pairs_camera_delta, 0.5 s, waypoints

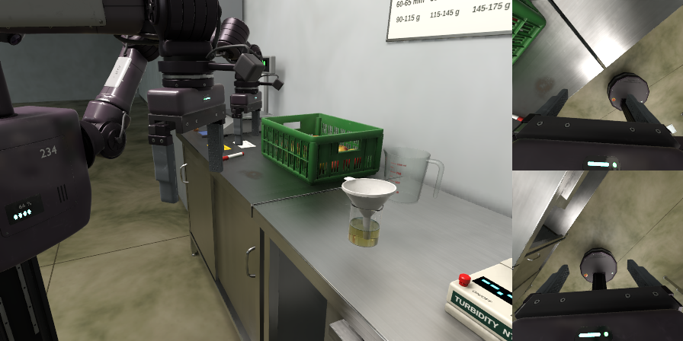R -84 8 447, 0 94 33, -36 31 -88, 110. L -24 -98 919, 0 95 33, -36 30 -88, 110. Camera 1307, -1 -94 -33

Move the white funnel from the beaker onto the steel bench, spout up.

R: position x=+0 y=+9 z=+3 rotation rx=+0.0 ry=+0.0 rz=-0.1 | L: position x=-1 y=+9 z=+3 rotation rx=+0.1 ry=+0.0 rz=+0.0
